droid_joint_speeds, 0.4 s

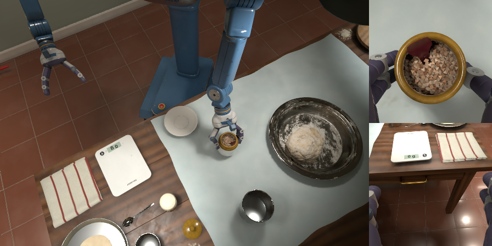R joints 138 56 112 76 -23 -75, 581 -287 187, 65 56 -51, 67 -74 5, 126, tips 0 -75 146, 12 74 147, -12 74 147. L joints 120 21 102 51 23 52, 595 397 68, 41 30 -86, 59 -81 0, 69, tips 0 43 145, 12 -43 147, -12 -43 146. Torso joints 741. Camera 984 389 997, -41 -17 -90, -29 95 -5

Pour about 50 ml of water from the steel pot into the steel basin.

[-0.02, -0.02, -0.01, 0.02, -0.02, 0.00, 0.00, 0.000, 0.000, 0.000, 0.000, 0.000, 0.000, 0.000, 0.000, 0.000, 0.28, -0.10, 0.58, 0.11, 0.37, 0.49, 0.57, 0.000, 0.000, 0.000, 0.000, 0.000, 0.000, 0.000, 0.000, 0.000, 0.000]
